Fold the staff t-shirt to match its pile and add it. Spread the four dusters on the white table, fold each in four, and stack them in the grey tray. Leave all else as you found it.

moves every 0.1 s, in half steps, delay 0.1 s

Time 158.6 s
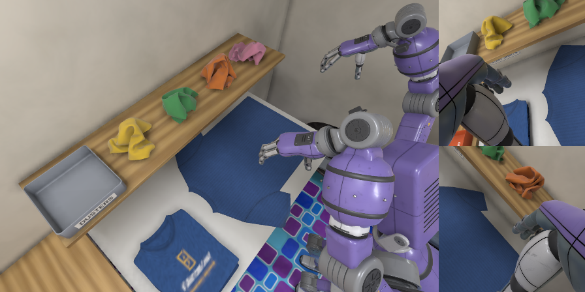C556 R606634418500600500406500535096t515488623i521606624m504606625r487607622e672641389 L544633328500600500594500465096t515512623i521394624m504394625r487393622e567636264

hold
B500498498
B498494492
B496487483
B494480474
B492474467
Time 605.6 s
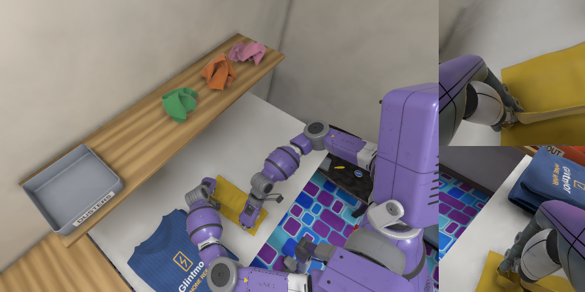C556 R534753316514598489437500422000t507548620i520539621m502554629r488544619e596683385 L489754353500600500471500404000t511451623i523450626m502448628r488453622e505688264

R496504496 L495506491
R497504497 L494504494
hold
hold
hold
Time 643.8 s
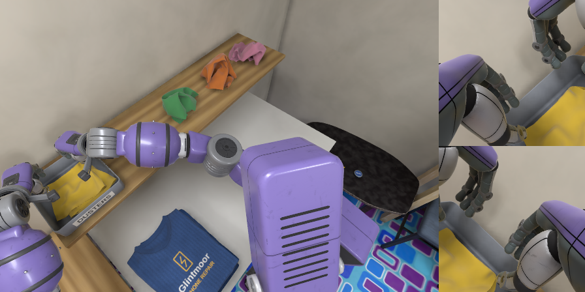C556 R392649340467594513413465534026t515526624i521567625m504567625r487567622e502632333 L374650320482595526552532421026t515474625i521433625m504432625r488433622e426650233

R558472489497494494500 L528476468493492493500
R560474490497494497500 L531478468493494493500
R561482492499492499500 L531486468492496494500
R562484493500490500500 L531488468492496494500
R564484495500488500500 L531492468494496494500e498490474
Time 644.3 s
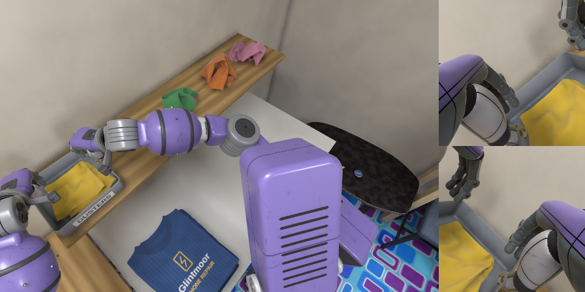C556 R407644337470595510410468529026t515526624i521567625m504567625r487567622e514628346 L381645311486597518559523423026t515474625i521433625m504432625r488433622e425648228

R565486496499488501500 L532492470494498494500
R567488497500490503500 L532494470493498496500
R565492499500490503500 L530494471493498496500
R554494501500490500500 L526496475494498494500
R538498500499492499500 L520498484
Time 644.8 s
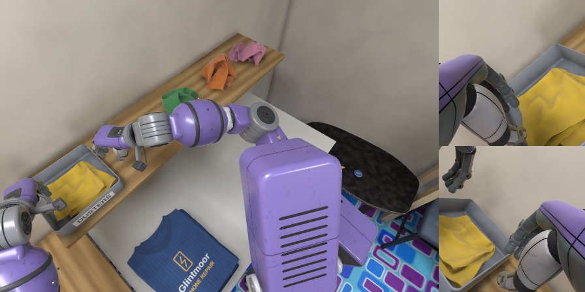C556 R424640336466594508408466521026t515526624i521567625m504567625r487567622e528629357 L389643303489599513562517424026t515474625i521433625m504432625r488433622e425646222

R520500501 L510500490497500497500
hold
R500500500500500500500
hold
hold
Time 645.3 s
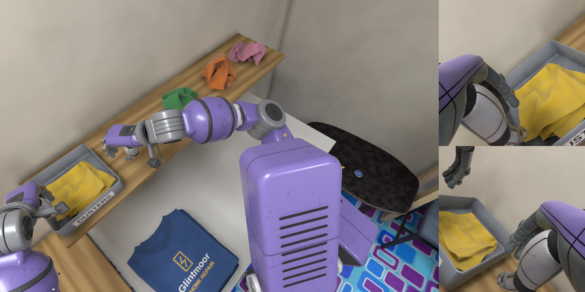C556 R429640336466594506408466518026t515526624i521567625m504567625r487567622e532630360 L392643301491599511563514423026t515474625i521433625m504432625r488433622e425646221

R510500507500502500500 L505502517499498499500
R522500515500504500500 L510506537497496497500
R533500523500506500500 L515514560493496496500
R540502528500508500500 L517518570492494494500
R540502528500508500500 L518522571492492494500
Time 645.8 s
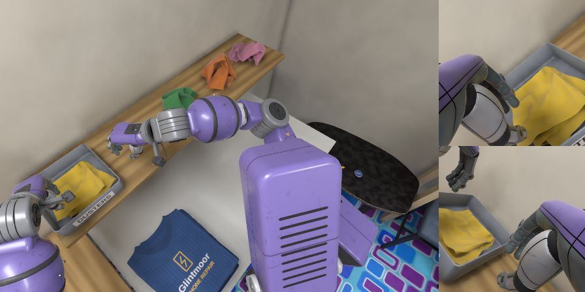C556 R433640339466594507408466520026t515526624i521567625m504567625r487567622e536630362 L394644307493599508565511424026t515474625i521433625m504432625r488433622e426645227

R539500526500508500500 L517524564493492496500
R535500522501506499500 L513530557496496496500
R531500521 L511532550497498497500
R528500518500502500500 L509538544
R525500518 L509540538
